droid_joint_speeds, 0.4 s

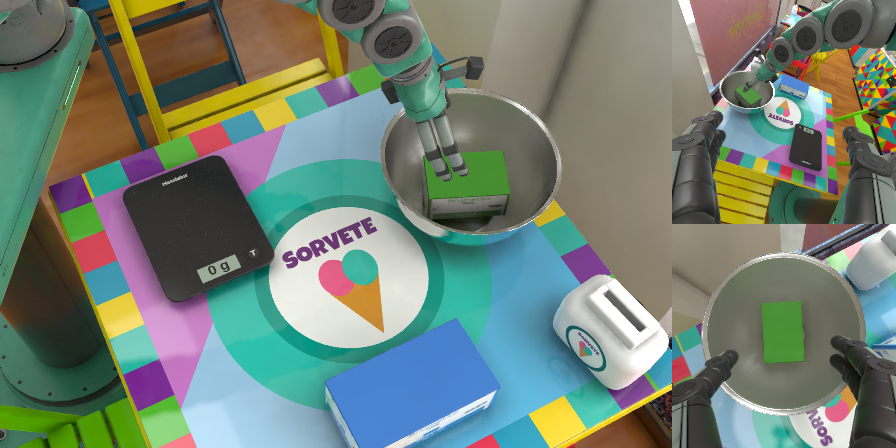R joints -12 12 -8 20 8 13 102, 741 18 939, 42 6 -90, 14 -99 0, 102, tips 0 -60 146, 12 59 147, -12 59 147. L joints 24 -4 27 29 1 21 31, 455 220 1194, 48 -69 -55, -70 -67 24, 126, tips 0 75 145, 12 -74 147, -12 -74 147. Camera 647 -685 1817, -4 53 -85, 99 10 1

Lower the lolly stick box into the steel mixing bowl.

[-0.05, -0.10, 0.01, 0.04, 0.03, 0.05, -0.03, 0.18, 0.000, 0.000, 0.000, 0.000, 0.000, 0.000, 0.000, 0.000, 0.000, 0.00, 0.00, 0.00, 0.00, 0.00, 0.00, 0.00, 0.00, 0.000, 0.000, 0.000, 0.000, 0.000, 0.000, 0.000, 0.000, 0.000]
